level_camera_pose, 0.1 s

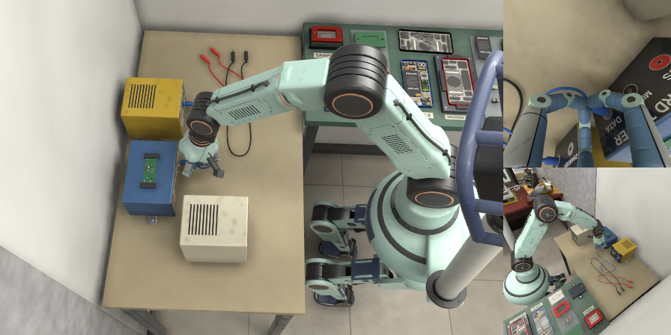R -118 1155 547, -18 98 -1, -98 -18 -5, 1, tips 0 -9 131, 8 3 133, -8 0 132. Base. Camera 1995, 2 91 42, 100 -3 0
R470789387482598499402482495001t500500500i500500500m500500500 B500500500

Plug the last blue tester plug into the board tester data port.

R467789387481598499402481495000t500506497i489496492m509499494
